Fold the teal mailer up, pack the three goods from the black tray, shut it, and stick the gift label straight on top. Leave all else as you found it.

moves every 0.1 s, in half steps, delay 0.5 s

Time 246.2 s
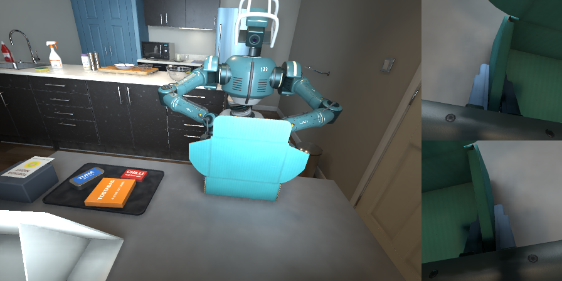C528 R501615391496583445400500507009e451562475 L560617385495584445400500508009e628564451

R501450507 L502450509
R500422510 L501418512
R503416513e489458499 L501410514e512454493
R495420516503502500500 L512418521501500502500
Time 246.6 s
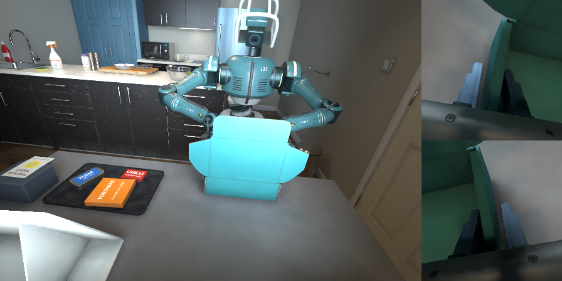C528 R501614391496583445400500507026e451562475 L559617384494583445400499509026e628564451

R482422526504504499500 L529426533505502504500
R459440545508510497500 L555448551510502510500
R428472567513516497500 L581476568515502516500
R409494581518520496500 L600496579518504519500
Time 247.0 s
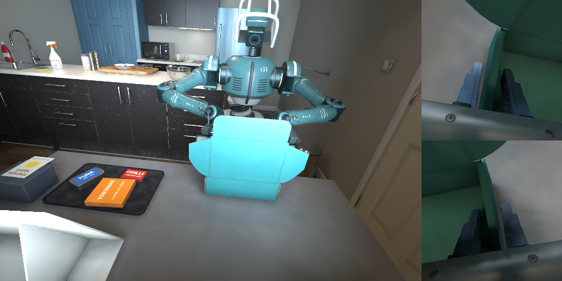C528 R501605393496583444400500507026e449558475 L560607386494583445400499509026e630561451

R404500588521522494500e435486576 L605502583519504521500
R404500588519522492500 L602502582520504520500
R401500587519522495500 L602502582519504518500e604484607
R404502588521522494500 L602502582518504519500e598470622
